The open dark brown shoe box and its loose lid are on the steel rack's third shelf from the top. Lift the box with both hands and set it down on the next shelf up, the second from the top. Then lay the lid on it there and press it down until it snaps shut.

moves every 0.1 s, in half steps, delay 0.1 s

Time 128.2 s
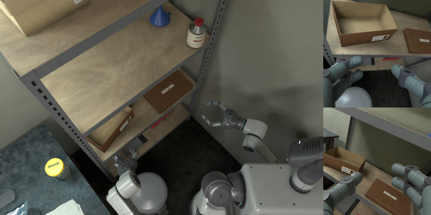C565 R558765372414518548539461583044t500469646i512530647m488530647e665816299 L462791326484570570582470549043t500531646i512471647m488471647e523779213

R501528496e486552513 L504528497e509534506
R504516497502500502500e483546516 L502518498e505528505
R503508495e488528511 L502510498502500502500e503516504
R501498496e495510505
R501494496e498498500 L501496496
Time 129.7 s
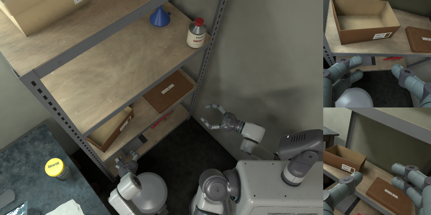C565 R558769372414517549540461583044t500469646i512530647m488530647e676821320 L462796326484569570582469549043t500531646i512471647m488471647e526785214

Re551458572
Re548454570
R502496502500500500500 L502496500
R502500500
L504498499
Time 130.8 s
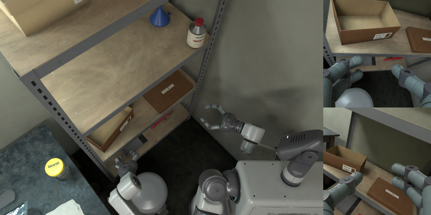C565 R557770370414517548540462584044t500469646i512530647m488530647e681818325 L461797328482569570582471550043t500531646i512471647m488471647e523785215

R479542465492500502500 L448520559496488519500
R476554458490498502500e494522456 L440522571496486523500
R474562452488498502500e497524452 L438524577497486525500
R476562452488500502500e496524448 L440524577497486525500
R476562452488500502500 L440524577495484525500
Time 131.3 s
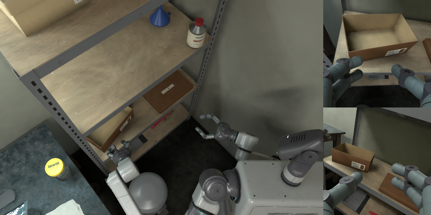C565 R551784361414520546539470587044t500469646i512530647m488530647e679825312 L446803345462566565580488559043t500531646i512471647m488471647e506785226

R474562452488498502500 L438524579495484527500
R472562452488498502500 L436524580497484527500
R471564457488496502500e492512457 L432526570496482523500
R466566460488494500500e491506473 L424530560496478521500
R459562477489490494500 L416534539495474515500
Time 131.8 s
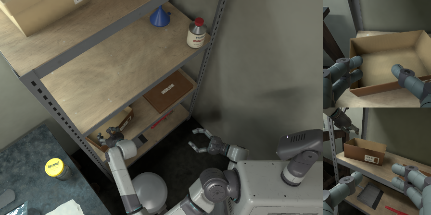C565 R543802349412523542538480590044t500469646i512530647m488530647e677829300 L428811366440558555571507570043t500531646i512471647m488471647e490787245

R451558491490484490500 L407536516496468509500e471514573
R452546507491480487500 L405536496499466504500
R457534519493480485500 L410534487500466500500
R467518521496482489500 L426526484500472498500
R479508516498486492500 L446518486498480500500
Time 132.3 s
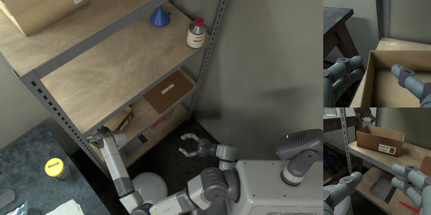C565 R531815349410535527523485596044t500469646i512530647m488530647e671823314 L403821368424555534548512587043t500531646i512471647m488471647e484789261

R492502510 L471508489498488500500
R498498502500498498500 L491500494500494500500
R502498498500500498500
hold
L502498500t500498500i500501500m500501500
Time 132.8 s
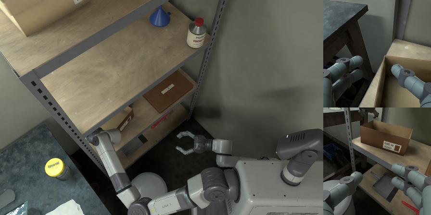C565 R529816351410538522518485597044t500469646i512530647m488530647e670821318 L397823366422555528541513590043t500531646i512471647m488471647e483789263

L496508503t500494500i500505500m500505500
L489524506e491492516
L485542509t500494500i500505500m500505500e483480520
L488552511t500494500i500505500m500505500e478470523
L493548505t500494500i500505500m500505500e479472520
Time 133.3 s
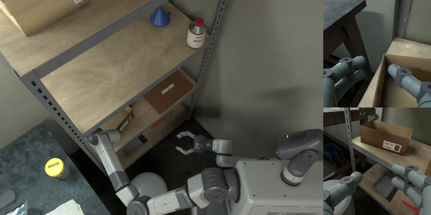C565 R529816351410538522518485597044t500469646i512530647m488530647e670821317 L395831368422555528541513590032t500524646i512475647m488475647e481786267

L498534500502500500500t500494500i500505500m500505500e485478515
L502518498t500494500i500505500m500505500e492488510
Lt500494500i500505500m500505500
Lt500494500i500505500m500505500
Lt500494500i500505500m500505500
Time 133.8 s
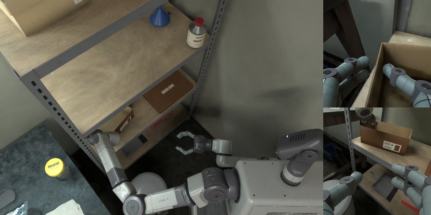C565 R529816351410538522518485597044t500469646i512530647m488530647e670821317 L394838369422555528541512590016t500516646i512482647m488482647e479783268

Lt500494500i500505500m500505500
Lt500494500i500505500m500505500
Lt500494500i500505500m500505500
Li500505500m500505500
Li500506500m500506500
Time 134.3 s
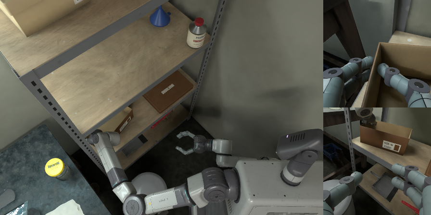C565 R529816351410538522518485597044t500469646i512530647m488530647e670821317 L394838369422555528541512590001t500507646i512489647m488489647e479783268

Lt500497498i500502499m500502499
Lt500491495i500506497m500506497
Lt500484492i500509495m500510495
Lt500483491i500512494m500512494
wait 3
L520496500500508500500t500485492
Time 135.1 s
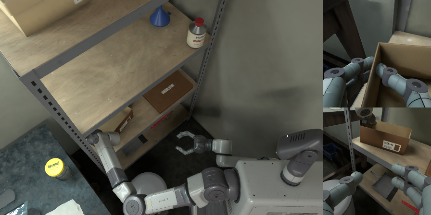C565 R529816351410538522518485597044t500469646i512530647m488530647e670821317 L394838369422555528541512590000t500505645i512491646m488491646e479783268

L539494501500518500500
L555494500502526498500
L567494501504532497500
L574494504504536497500
R500498500 L574494504502538498500
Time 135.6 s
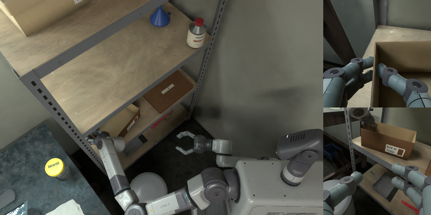C565 R529816351410538522518485597044t500469646i512530647m488530647e670821317 L409837370432556547562510578000t500505645i512490646m488492646e481781256

R494500503500496498500 L572496504502538498500
R487502509499494496500 L572496504502536498500
R479504516498490492500e485468550 L572496504504536497500
R472508522498484490500 L573494506504536497500
R467512527498480488500 L571496509502534498500
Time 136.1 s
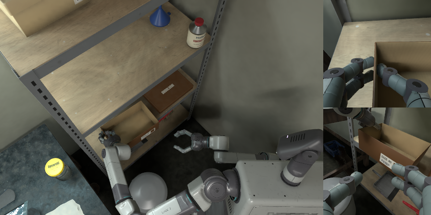C565 R524818354411543515509485598044t500469646i512530647m488530647e667815327 L428837372452556568584507553000t500505645i512490646m488492646e481771247

R463514530497480486500 L572498513501532496500
R465512529497482486500 L571496519501530496500e484462511
R468508526498484488500 L567496522502526498500e489480514
R477506519498488490500 L555496522502518498500e489488518
R486500511499490494500 L547494519502514498500e491492514
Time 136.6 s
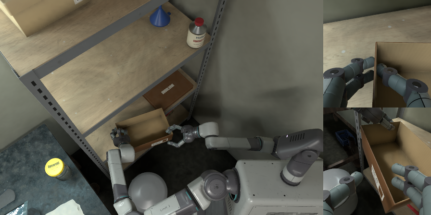C565 R515822362415553500493487599044t500469646i512530647m488530647e658802340 L446838377471557577595505532000t500505645i512491646m488491646e479763248

R494498503 L526494509e494496509
Le495498507
L502496500
hold
R502496500
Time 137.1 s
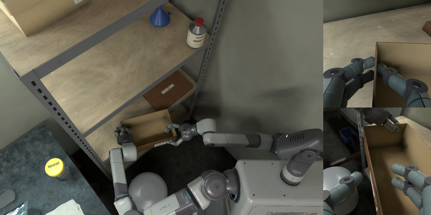C565 R514823362416554498490488599044t500469646i512530647m488530647e657800342 L449837379474556578596504529000t500505645i512491646m488491646e478764248

hold
R495508497502500500500t500505500i500495500m500495500
R486526492e482498489
R478546490502500502500t500505500i500495500m500495500e476502480
R478560490504502501500t500505500i500495500m500495500e473508475
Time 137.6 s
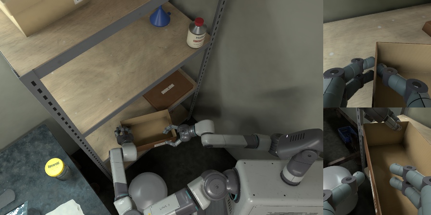C565 R511828361416554499490487599035t500473646i512526647m488526647e655800339 L449837379474556578596504529000t500505645i512491646m488491646e478763248

R482562491t500505500i500495500m500495500
R493546495502500502500t500505500i500495500m500495500
R499526496500500502500t500505500i500495500m500495500
Rt500505500i500495500m500495500
R502498498t500505500i500495500m500495500
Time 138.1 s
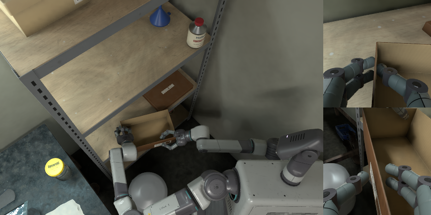C565 R509839360415553500491485598021t500481646i512519647m488519647e652803335 L449837379474557578596504529000t500505645i512491646m488491646e478763248

R502496500t500505500i500495500m500495500
Rt500505500i500495500m500495500
Rt500505500i500495500m500495500
Rt500505500i500495500m500495500
Rt500505500i500495500m500495500
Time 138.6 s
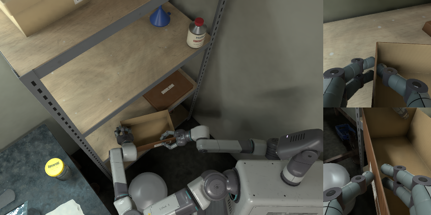C565 R509839361415553500491485598007t500488646i512512647m488512647e652803335 L449837379474556578596504529000t500505645i512491646m488491646e478763248

Rt500505500i500495500m500495500
Rt500505500i500495500m500495500
Rt500501500i500495500m500495500
Rt500504498i500497499m500497499
Rt500510494i500493496m500493496
Rt500517491i500490494m500490494
Ri500489494m500489494
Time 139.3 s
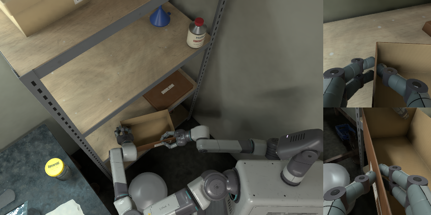C565 R509839361415553500491485598000t500493645i512508646m488508646e651803335 L449837379474557578596504529000t500505645i512491646m488491646e478763248

Rm500488495
Ri500488495
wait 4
R502486498 L502488500e497498505
R502476498 L502478500498500498500e499500504
R502462500498500498500 L502466500e501500496
R502452500 L502456500498500498500e504504491
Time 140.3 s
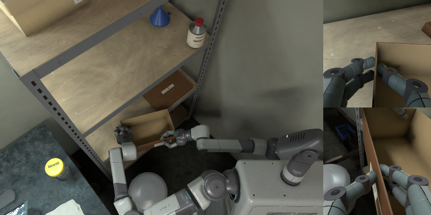C565 R509835361415553500491486599000t500493645i512508646m488507646e652802336 L449834379474557578596503529000t500505645i512491646m488491646e479763247

R502456498498500498500 L502460498e505508495
R500462498500500498500 L502466500500500498500e504508497
R502476498 L502480498e500502500
R502490498 Le499502504
hold
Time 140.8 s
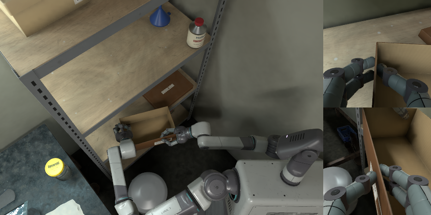C565 R509828361416555499491487599000t500493645i512508646m488507646e652800339 L449828379475559577596503529000t500505645i512491646m488491646e481765245

hold
hold
L502494500
R502496500 L502492502
hold
